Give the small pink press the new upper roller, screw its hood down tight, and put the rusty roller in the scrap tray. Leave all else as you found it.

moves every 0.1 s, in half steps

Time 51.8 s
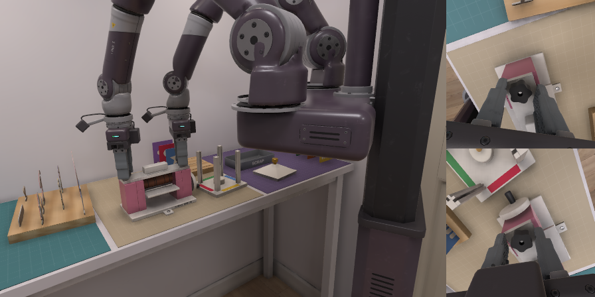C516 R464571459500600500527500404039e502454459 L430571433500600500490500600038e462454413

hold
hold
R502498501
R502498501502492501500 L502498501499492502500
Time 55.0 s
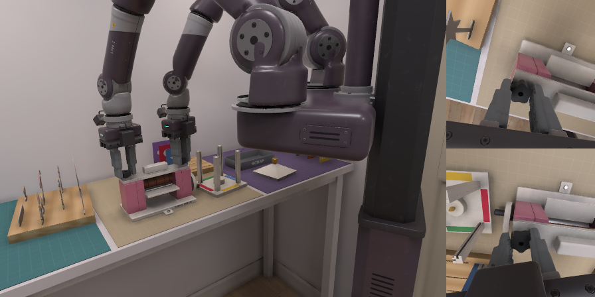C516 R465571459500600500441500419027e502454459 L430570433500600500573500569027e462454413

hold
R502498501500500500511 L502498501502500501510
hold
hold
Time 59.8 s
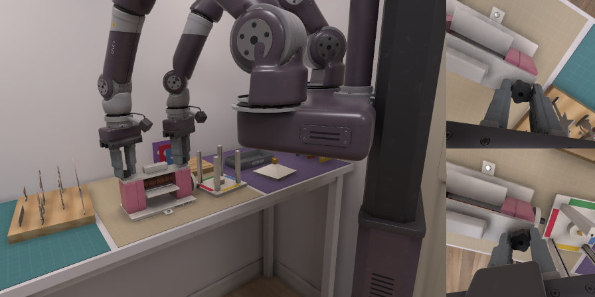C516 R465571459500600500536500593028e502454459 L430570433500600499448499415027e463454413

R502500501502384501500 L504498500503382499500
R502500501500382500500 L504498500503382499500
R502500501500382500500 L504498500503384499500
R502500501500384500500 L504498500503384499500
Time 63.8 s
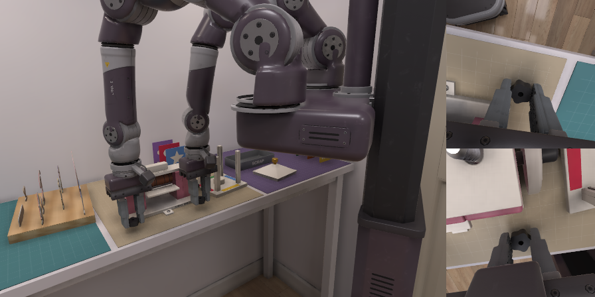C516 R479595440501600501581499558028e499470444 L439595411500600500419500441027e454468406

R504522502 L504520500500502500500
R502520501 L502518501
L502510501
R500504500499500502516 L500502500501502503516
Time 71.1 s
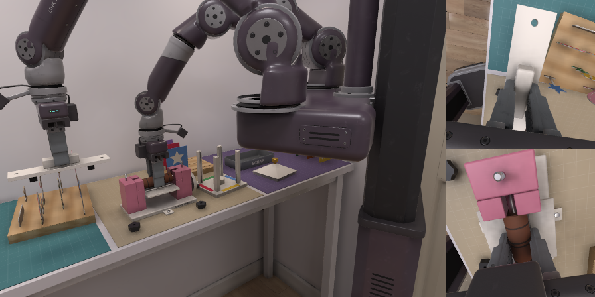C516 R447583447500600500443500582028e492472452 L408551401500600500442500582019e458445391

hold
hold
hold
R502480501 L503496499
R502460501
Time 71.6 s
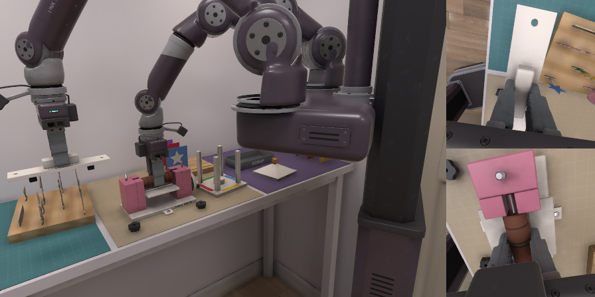C516 R447581447500600500443500582028e493471451 L407551401500600500442500582019e458445391

R502446501
R504438500
R507418504
R515406510
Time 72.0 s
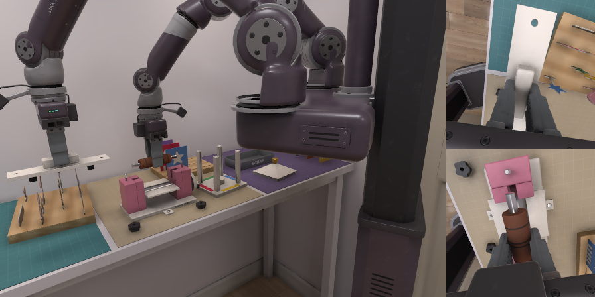C516 R448566448500600500443500582028e497461452 L408550401500600500442500582019e458445391

R538422534
R566448560
R582474576
R586490580
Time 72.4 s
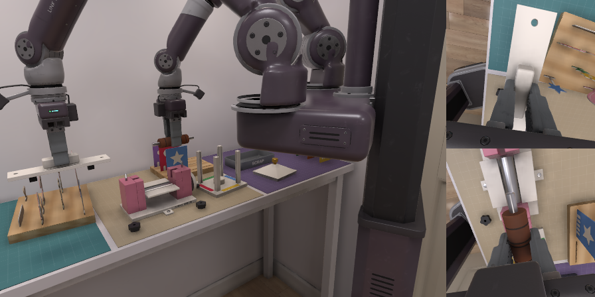C516 R462557461499600500443500582028e506447459 L408550401500600500442500582019e458445391

R588496581
R589496579
R589496579
R589496579
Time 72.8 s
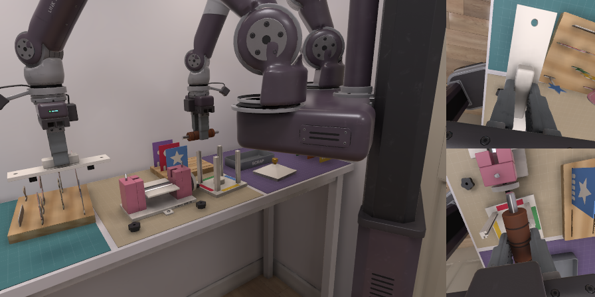C516 R481557478500600499443500582028e515440469 L408550401500600500442500582019e458445391

R591498580
R590498582
R588496581
R589496579
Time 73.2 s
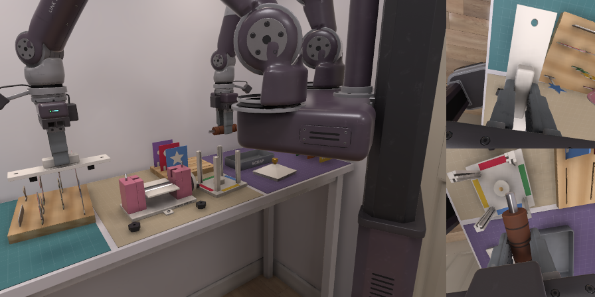C516 R500557495500600499443501582028e525436479 L408550402500600500442500582019e458445391

R589498579
R588498577
R580496570503500499500
R568496559
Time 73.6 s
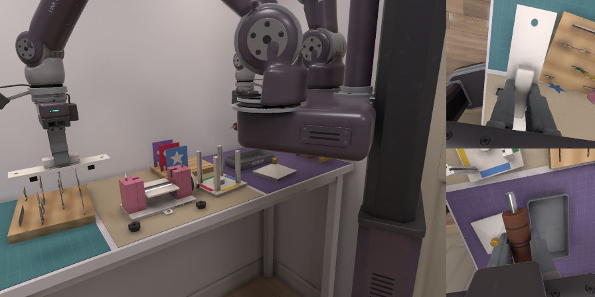C516 R518557510499600499443500582028e536435490 L408550402500600500442500582019e458445391

R546496541
R526496523
R511496508
hold
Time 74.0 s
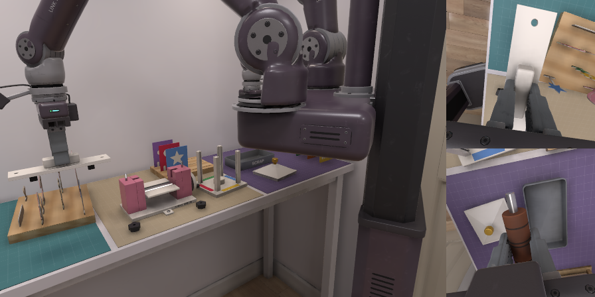C516 R523557515500600500443500582028e539435493 L408550402500600500442500582019e458445391

R503496499
hold
R502500505
R503510529
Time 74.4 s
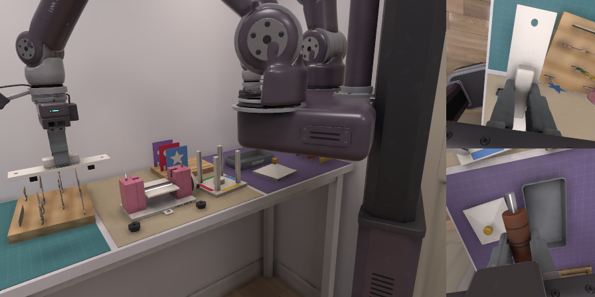C516 R523558516500600500443500582028e539435494 L408550401500600500442500582019e458445391

R502524556
R500548577
R499570583
R502590560
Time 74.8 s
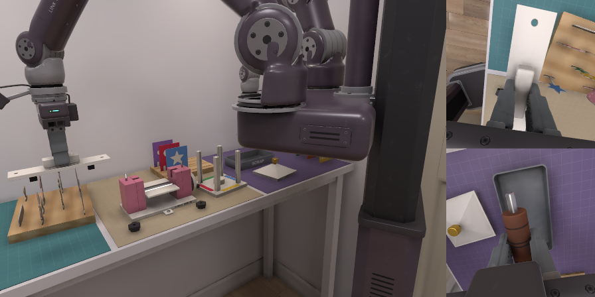C516 R523571532500600499443501582028e537446507 L408550402500600500442500582019e458445391

R502604530
R502600510
R502586501
R502558496
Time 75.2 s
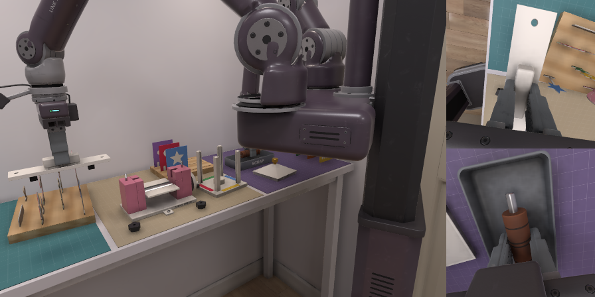C516 R523593534500600499443501582028e532466517 L408550402500600500442500582019e458445391

R501532498
R501520498
R502518496
R501508498
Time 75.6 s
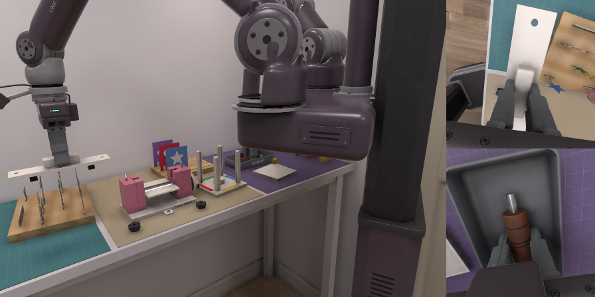C516 R523597534500600500443500582028e531472519 L408550402500600500442500582019e458445391

R501502498500500500516
hold
hold
hold
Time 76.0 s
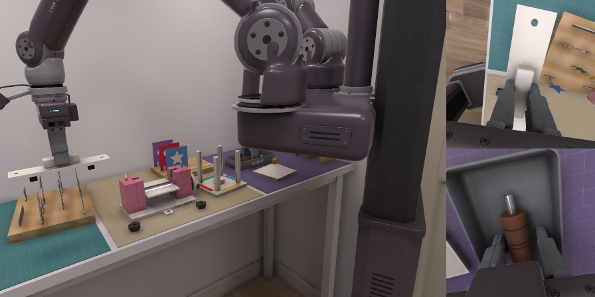C516 R523598534500600500443500582044e531473519 L408550402500600500442500582019e458445391

hold
hold
hold
hold
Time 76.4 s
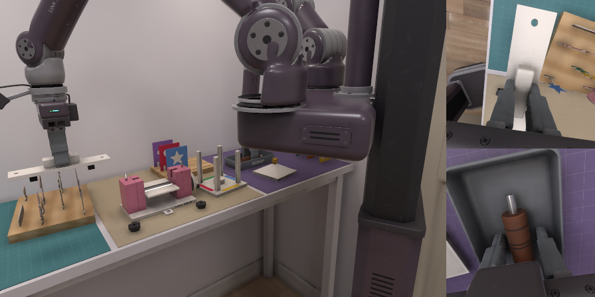C516 R523598534500600500443500582044e531473519 L408550402500600500442500582019e458445391

hold
hold
hold
hold
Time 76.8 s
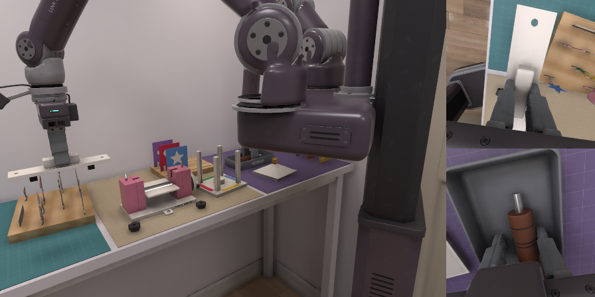C516 R523598534500600500443500582044e531473519 L408550402500600500442500582019e458445391

hold
hold
hold
R503480499
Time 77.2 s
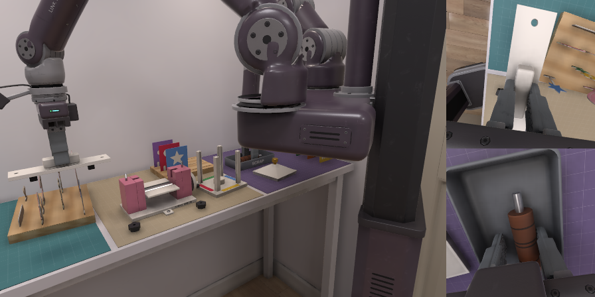C516 R523598534500600500443500582044e531473519 L408550402500600500442500582019e458445391

R503460499
R501448498
R501438498
R501414498
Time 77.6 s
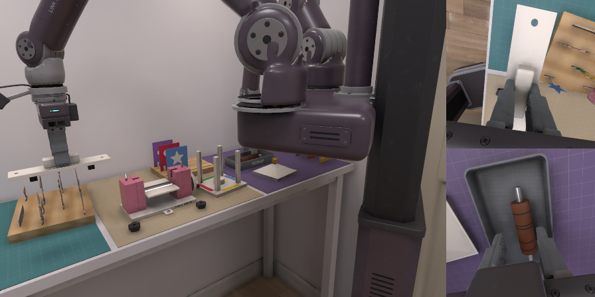C516 R523585534500600500443500582044e533463516 L408550402500600500442500582019e458445391

R503394499500502500500
R509384505500508500500
R517388518498518499500
R539418550498544499500
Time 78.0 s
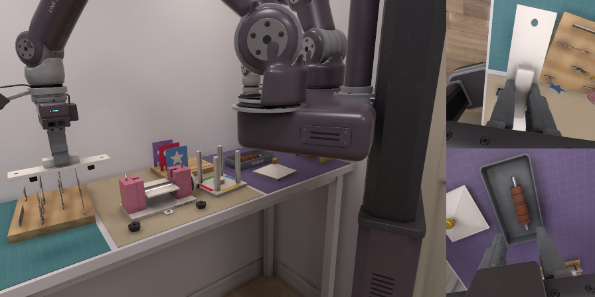C516 R526561538500600501453499588044e540444507 L408550401500600500442500582019e458445391

R560452579497570501503
R571480597497582501500
R574496603498586499503
R575500601501588498500
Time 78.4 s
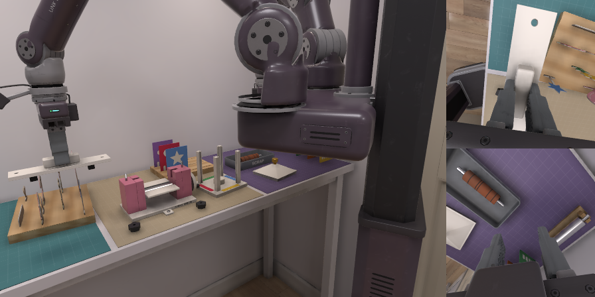C516 R541557559499600499513501599048e550444515 L408550402500600500442500582019e457445391

R574498599501588498500
R574498599501588498500
R573504598501586498500
R562532583501572498500
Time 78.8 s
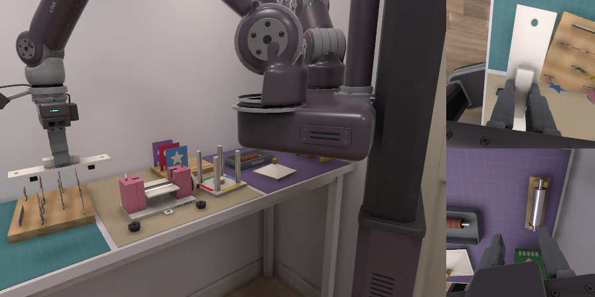C516 R557558580500600499570501572048e559454526 L408550402500600500442500582019e458445391

R548560564503554499503
R527568535503530499500
R510560510
R504534497503502499500
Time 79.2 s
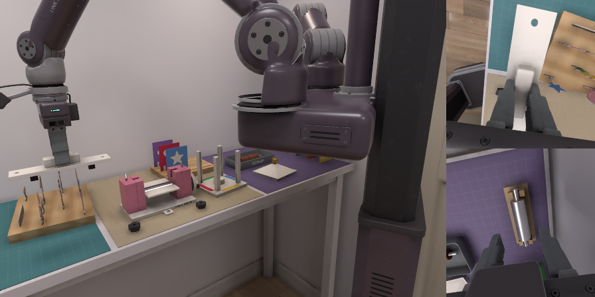C516 R561572586500600499582500557051e562468533 L408550402500600500442500582019e458445391

R502510496502502501500
hold
hold
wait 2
R500498496
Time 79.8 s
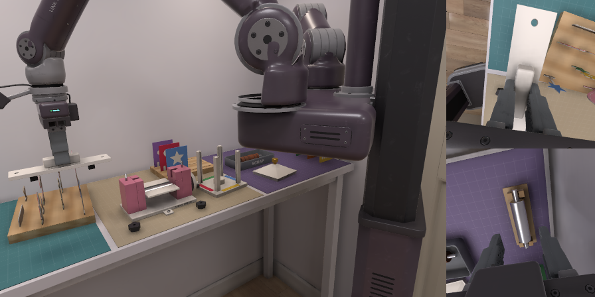C516 R561572586500600500582500557051e562469533 L408550402500600500442500582019e458445391

R498498495
hold
hold
hold
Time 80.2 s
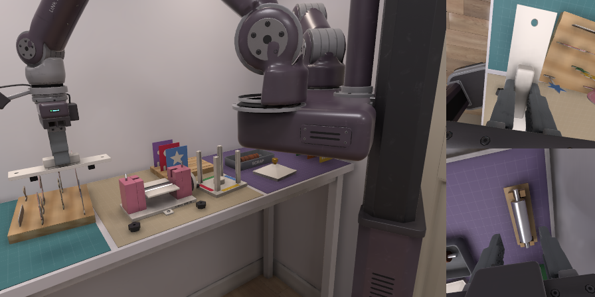C516 R561572586500600500582500557051e562469533 L408550402500600500442500582019e458445391

R506520494500498500496
R511546488500498500495
R510564490
R506570492
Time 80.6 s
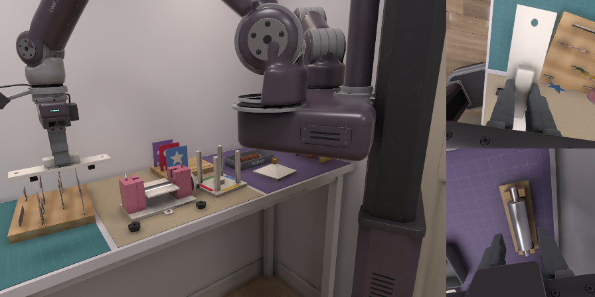C516 R563583584500600499582501557046e563475535 L408550402500600500442500582019e458445391

R503562495
R502546496
R501536498
R501528498
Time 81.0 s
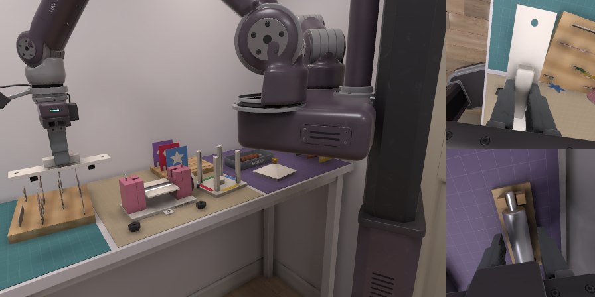C516 R563594584500600499582501557046e563484537 L408550402500600500442500582019e458445391

R499516497
hold
hold
R501496498503498499460
